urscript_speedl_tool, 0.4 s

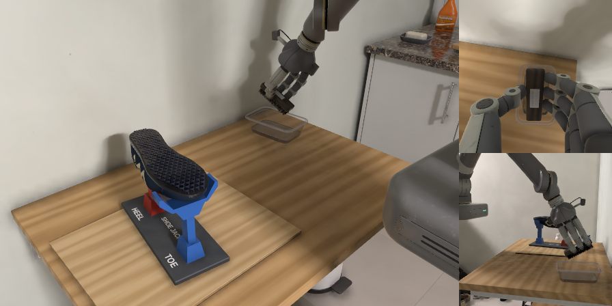R 138 440 1158, -38 86 33, 66 0 75, 28, tips 0 -28 176, 30 23 178, 0 23 177, -30 24 177. Base. Camera 588, 0 49 87, 100 1 0

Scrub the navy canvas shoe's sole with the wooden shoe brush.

speedl(in_tool([-0.038, 0.002, 0.067, 0.00, 0.00, 0.00]), a=5)
rq_move(233)
set_thumb([0.000, 0.000, 0.000])
set_index([0.000, 0.000, 0.000])
set_middle([0.000, 0.000, 0.000])
set_ring([0.000, 0.000, 0.000])
set_base([0.000, 0.000, 0.000])
